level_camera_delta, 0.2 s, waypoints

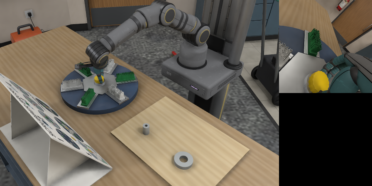R -169 673 923, 0 100 1, -8 -1 100, 30, tips 6 16 104, 20 59 105, 4 57 105. Base. Camera 726, 0 63 77, 100 0 0

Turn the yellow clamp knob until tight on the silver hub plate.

R493500499499481500502t500499500i500502500m500502500 B500500500
